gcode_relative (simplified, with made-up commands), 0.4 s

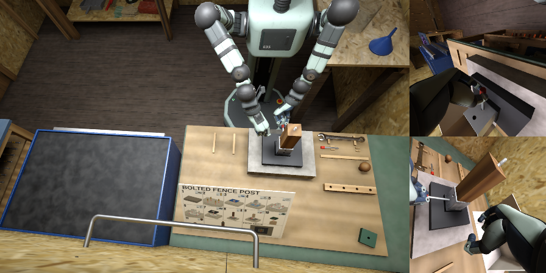R 543 -60 227, 0 0 -100, 77 64 0, 20, tips 14 17 90, 14 62 92, 5 36 62, -8 34 56. L 472 56 131, 70 24 -67, 2 93 36, 3, tips 13 -29 105, 13 -50 106, 5 -38 53, -8 -36 47. Base. Camera 957 -166 1136, -37 -12 -92, -10 99 -9

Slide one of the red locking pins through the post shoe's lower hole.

T1 G91 G1 X-0.3 Y0.0 Z0.2 A0.0 B0.0 C0.0 S19.7
T2 G91 G1 X5.7 Y0.4 Z0.4 A0.0 B0.0 C0.0 S0.0
